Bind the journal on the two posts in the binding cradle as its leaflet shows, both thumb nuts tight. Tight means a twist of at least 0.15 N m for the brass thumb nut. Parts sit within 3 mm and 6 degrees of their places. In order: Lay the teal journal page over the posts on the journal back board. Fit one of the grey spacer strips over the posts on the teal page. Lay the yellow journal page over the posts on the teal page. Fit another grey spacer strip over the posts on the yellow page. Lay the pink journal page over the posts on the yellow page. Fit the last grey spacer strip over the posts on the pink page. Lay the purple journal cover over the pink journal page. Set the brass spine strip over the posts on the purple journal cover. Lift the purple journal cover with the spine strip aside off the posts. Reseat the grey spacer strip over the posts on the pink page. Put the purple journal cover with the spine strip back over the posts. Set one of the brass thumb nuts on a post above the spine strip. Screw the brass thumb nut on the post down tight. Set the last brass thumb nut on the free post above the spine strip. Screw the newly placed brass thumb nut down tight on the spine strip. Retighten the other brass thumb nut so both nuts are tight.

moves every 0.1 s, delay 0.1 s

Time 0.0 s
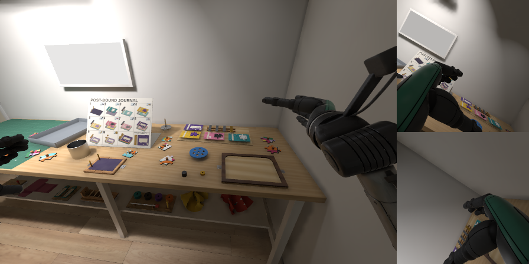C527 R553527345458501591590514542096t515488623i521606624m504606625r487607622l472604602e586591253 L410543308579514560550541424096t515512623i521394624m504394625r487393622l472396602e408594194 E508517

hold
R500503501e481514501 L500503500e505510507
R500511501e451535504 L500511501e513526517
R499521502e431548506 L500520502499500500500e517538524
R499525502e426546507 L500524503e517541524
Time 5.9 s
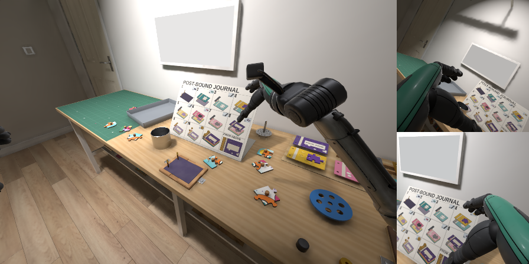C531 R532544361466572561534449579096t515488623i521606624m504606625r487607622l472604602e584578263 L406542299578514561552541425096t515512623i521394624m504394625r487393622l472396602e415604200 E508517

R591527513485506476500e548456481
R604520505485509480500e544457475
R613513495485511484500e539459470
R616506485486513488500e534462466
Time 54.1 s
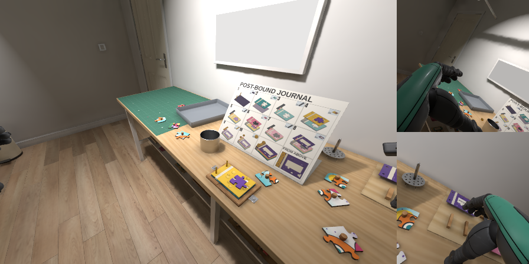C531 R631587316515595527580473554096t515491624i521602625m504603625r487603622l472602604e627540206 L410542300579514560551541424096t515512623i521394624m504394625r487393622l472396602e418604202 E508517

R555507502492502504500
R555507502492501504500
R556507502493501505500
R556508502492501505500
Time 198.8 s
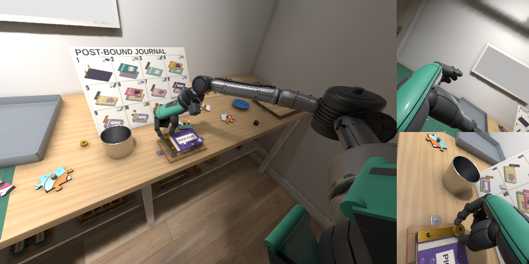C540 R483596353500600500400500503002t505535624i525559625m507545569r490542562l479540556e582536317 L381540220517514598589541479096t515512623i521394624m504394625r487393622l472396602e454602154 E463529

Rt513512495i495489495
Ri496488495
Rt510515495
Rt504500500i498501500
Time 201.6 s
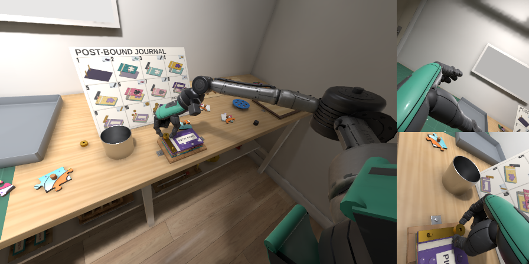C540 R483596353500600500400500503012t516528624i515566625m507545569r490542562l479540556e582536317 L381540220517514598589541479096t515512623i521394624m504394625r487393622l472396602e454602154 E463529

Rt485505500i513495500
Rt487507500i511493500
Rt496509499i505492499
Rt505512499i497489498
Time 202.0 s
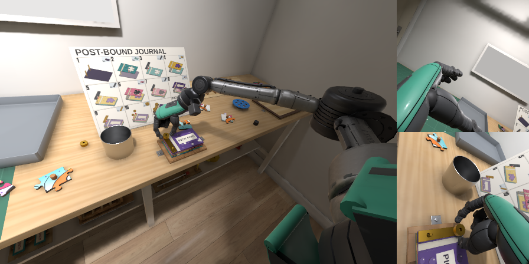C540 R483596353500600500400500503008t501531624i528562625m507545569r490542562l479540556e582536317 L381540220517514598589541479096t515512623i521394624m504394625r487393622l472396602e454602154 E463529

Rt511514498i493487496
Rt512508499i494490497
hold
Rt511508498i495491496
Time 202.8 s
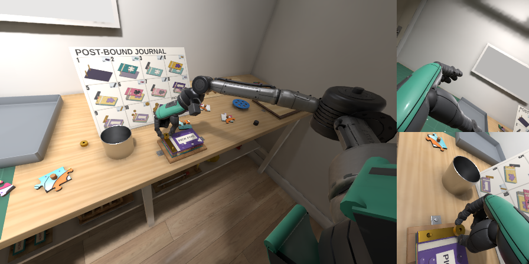C540 R483596353500600500400500503004t506533624i523560625m507545569r490542562l479540556e582536317 L381540220517514598589541479096t515512623i521394624m504394625r487393622l472396602e454602154 E463529

Rt511514495i496488495
Rt510515495i498487496
Rt504500499i498501500
Rt502497500i499503500
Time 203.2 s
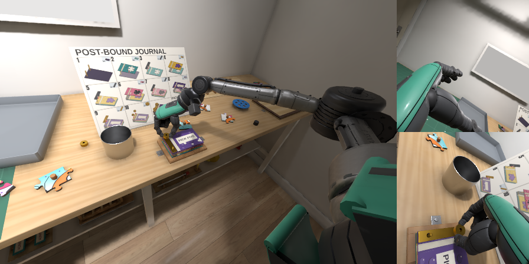C540 R483596353500600500400500503007t514531624i516562625m507545569r490542562l479540556e582536317 L381540220517514598589541479096t515512623i521394624m504394625r487393622l472396602e454602154 E463529

Rt501496500i499504500
Rt498497500i502503500
Rt491499500i507501500
Rt486503500i512497500
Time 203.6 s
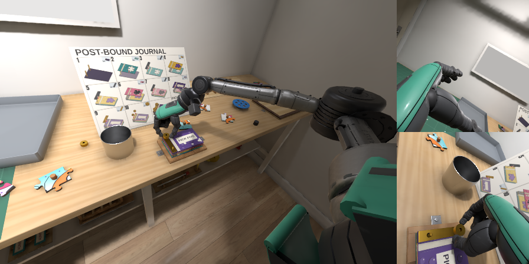C540 R483596353500600500400500503013t516528624i515566625m507545569r490542562l479540556e582536317 L381540220517514598589541479096t515512623i521394624m504394625r487393622l472396602e454602154 E463529

Rt486507500i513494500
Rt493508499i508492499
Rt502511499i500490498
Rt509513498i494487496
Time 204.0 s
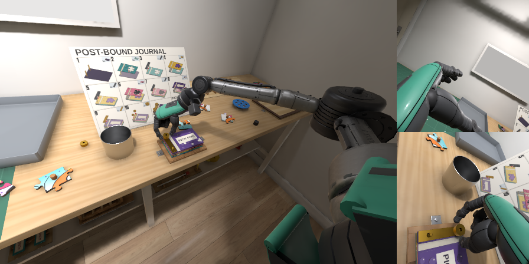C540 R483596353500600500400500503005t500533624i530561625m507545569r490542562l479540556e582536317 L381540220517514598589541479096t515512623i521394624m504394625r487393622l472396602e454602154 E463529

Rt511513498i493487496
Rt511508499i494491497
Rt512508499
Rt512509498i495491496
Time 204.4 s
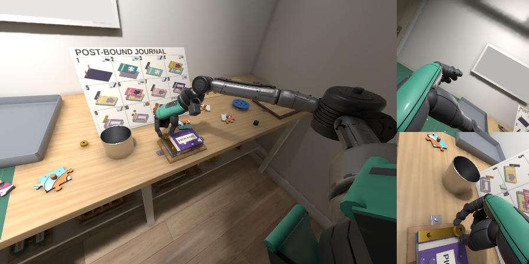C540 R483596353500600500400500503000t503536624i527557625m507545569r490542562l479540556e582536317 L381540220517514598589541479096t515512623i521394624m504394625r487393622l472396602e454602154 E463529

Rt512510497i495490496
Rt513511496i495490495
Ri495489495
Rt512513495i495488495
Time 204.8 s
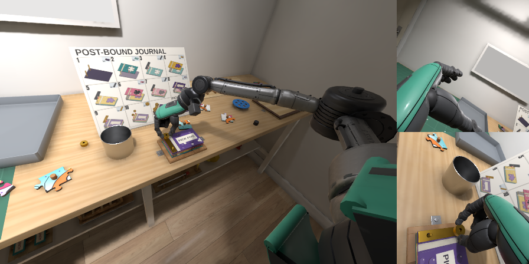C540 R483596353500600500400500503004t507533624i522560625m507545569r490542562l479540556e582536317 L381540220517514598589541479096t515512623i521394624m504394625r487393622l472396602e454602154 E463529

Rt511514495
Rt509515495i499487496
Rt503499499i499502500
Rt501496499i499505500
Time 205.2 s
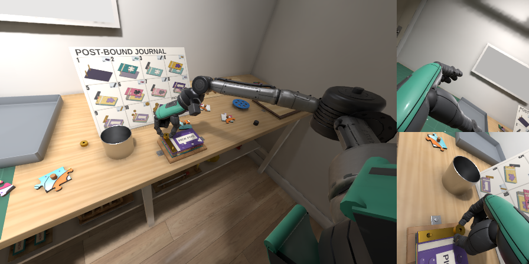C540 R483596353500600500400500503007t515531624i515562625m507545569r490542562l479540556e582536317 L381540220517514598589541479096t515512623i521394624m504394625r487393622l472396602e454602154 E463529

Rt500496500
Rt494498500i505502500
R500500500t488502500i511498500
Rt485506500i514494500
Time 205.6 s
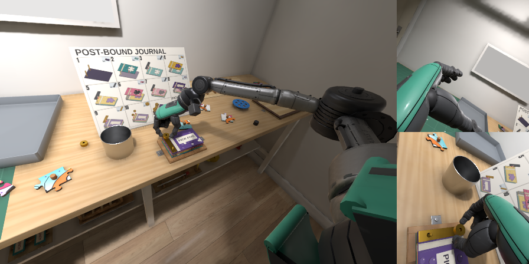C540 R483596353500600500400500503014t515527624i516567625m507545569r490542562l479540556e582537317 L381540220517514598589541479096t515512623i521394624m504394625r487393622l472396602e454602154 E463529

Rt490508500i510493500
Rt498509500i502492499
Rt507512499i496489497
Rt510513498i493486496
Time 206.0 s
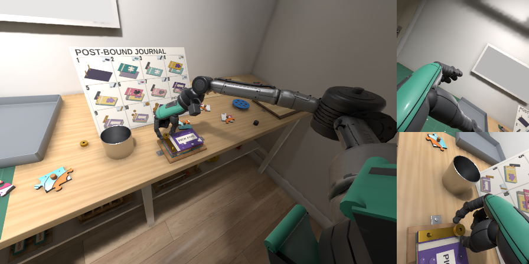C540 R483596353500600500400500503002t501535624i529560625m507545569r490542562l479540556e582537317 L381540220517514598589541479096t515512623i521394624m504394625r487393622l472396602e454602154 E463529

Rt512509499i495490497
Ri495491497
Rt512509498i495491496
Rt512509497i494491496
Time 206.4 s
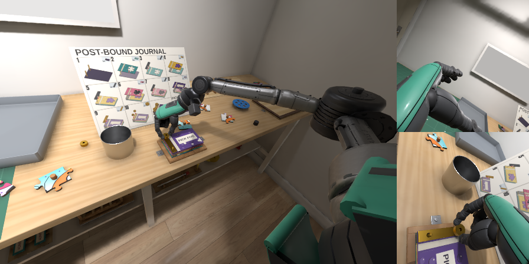C540 R483596354500600500400500503000t504536624i527557625m507545569r490542562l479540556e582537317 L381540220517514598589541479096t515512623i521394624m504394625r487393622l472396602e454602154 E463529

Rt512510496i494490495
Rt513511496i495489495
Rt512513495i495488495
Rt511514495
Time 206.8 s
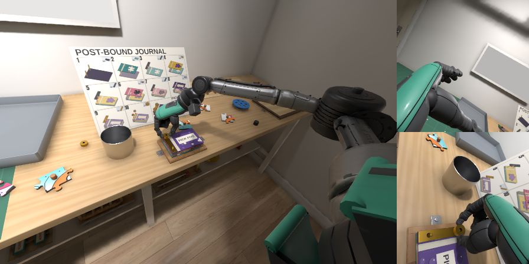C540 R483596353500600500400500503005t508532624i521561625m507545569r490542562l479540556e582537317 L381540220517514598589541479096t515512623i521394624m504394625r487393622l472396602e454602154 E463529

Rt509515495
Rt504500500i499501500
Rt502497499i499504500
Rt501496500i499505500
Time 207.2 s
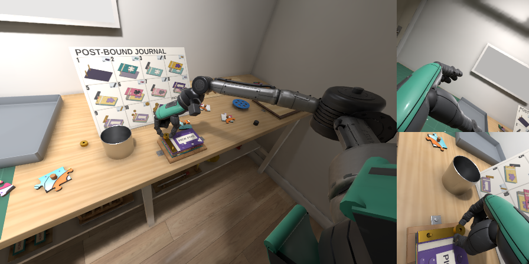C540 R483596353500600500400500503008t515530624i515563625m507545569r490542562l479540556e582537317 L381540220517514598589541479096t515512623i521394624m504394625r487393622l472396602e454602154 E463529

Rt497497500i503503500
Rt490500500i508500500
Rt486504500i513496500
Rt486507500i512493500
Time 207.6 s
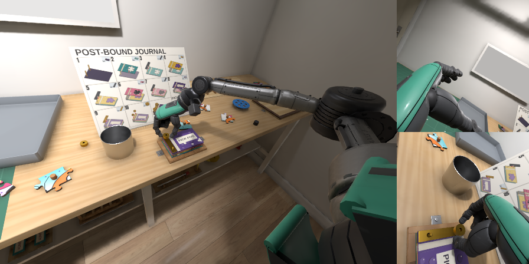C540 R483596353500600500400500503014t512527624i518567625m507545569r490542562l479540556e582537317 L381540220517514598589541479096t515512623i521394624m504394625r487393622l472396602e454602154 E463529

Rt494508499i506492499
Rt503511499i498489498
Rt510513498i493487496
Rt512509499i494490497
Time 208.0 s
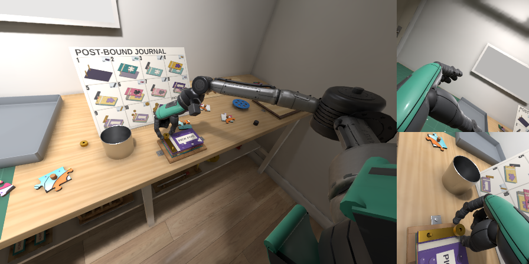C540 R483596353500600500400500503001t501535623i529558625m507545569r490542562l479540556e582537317 L381540220517514598589541479096t515512623i521394624m504394625r487393622l472396602e454602154 E463529

hold
Rt512509498i496491496
Ri495491496
Rt512510497i494490496
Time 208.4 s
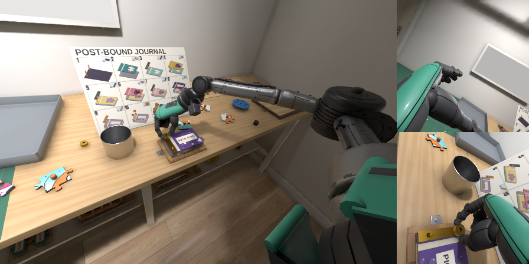C540 R483596354500600500400500503001t504535624i526558625m507545569r490542562l479540556e582537317 L381540220517514598589541479096t515512623i521394624m504394625r487393622l472396602e454602154 E463529

Rt512511496i494490495
Rt513512495i495489495
Rt512514495i496488495
Rt510515495
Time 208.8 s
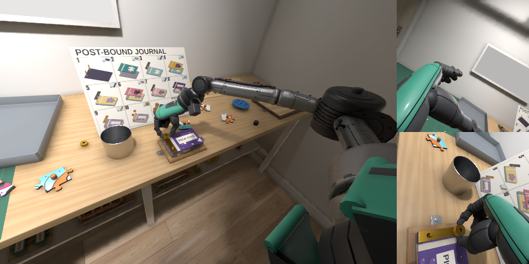C540 R483596353500600500400500503006t509532624i519561625m507545569r490542562l479540556e582537317 L381540220517514598589541479096t515512623i521394624m504394625r487393622l472396602e454602154 E463529

Rt504500499i498501500
Rt503498499i500503500
Rt502496500i500505500
Rt499497500
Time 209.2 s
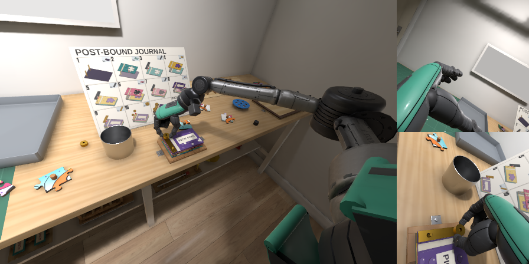C540 R483596353500600500400500503010t515530624i515564625m507545569r490542562l479540556e582537317 L381540220517514598589541479096t515512623i521394624m504394625r487393622l472396602e454602154 E463529

Rt493499500i506501500
Rt487503500i511497500
Rt485506500i513493500
Rt490508500i508493500
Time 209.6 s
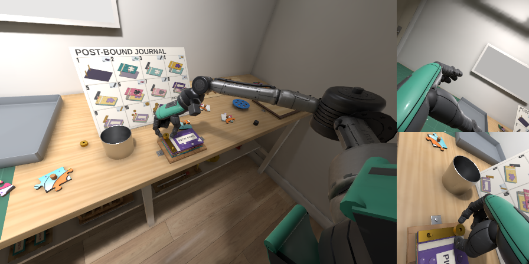C540 R483596353500600500400500503013t509528624i521566625m507545569r490542562l479540556e582537317 L381540220517514598589541479096t515512623i521394624m504394625r487393622l472396602e454602154 E463529

Rt499510500i501491499
Rt508512499i495488497
Rt511513498i493487496
Rt512508499i495491497
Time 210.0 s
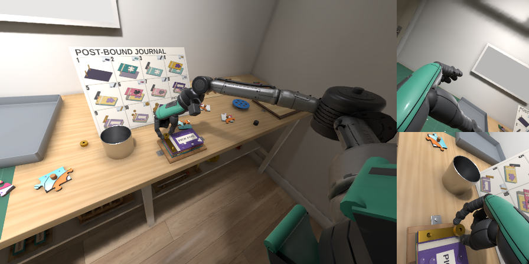C540 R483596353500600500400500503000t502536624i528557625m507545569r490542562l479540556e582537317 L381540220517514598589541479096t515512623i521394624m504394625r487393622l472396602e454602154 E463529

Rt512508498
Rt512508498i496491496
Rt513509497i495490496
Ri494490495
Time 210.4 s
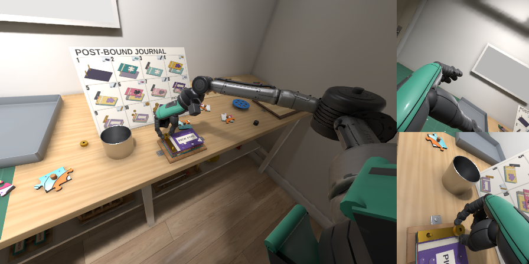C540 R483596354500600500400500503001t504535624i525558625m507545569r490542562l479540556e582537317 L381540220517514598589541479096t515512623i521394624m504394625r487393622l472396602e454602154 E463529

Rt513512496i495489495
Rt512513495i496488495
Rt511515495i497487496
hold
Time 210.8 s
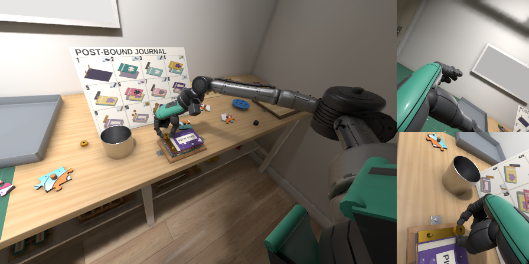C540 R483596353500600500400500503007t511531624i519562625m507545569r490542562l479540556e582537317 L381540220517514598589541479096t515512623i521394624m504394625r487393622l472396602e454602154 E463529

Rt503499500i498502500
Rt501496500i499504500
Rt500496499i499505499
Rt496497499i504503499
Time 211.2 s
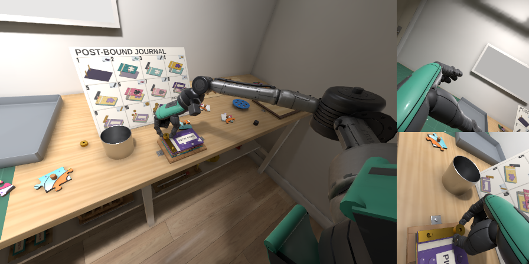C540 R483596353500600500400500503010t516529624i515564626m507545569r490542562l479540556e582537317 L381540220517514598589541479096t515512623i521394624m504394625r487393622l472396602e454602154 E463529

R500500500t490501500i510499500
Rt485505500i513495500
Rt487507500i511493500
Rt496509499i504492499
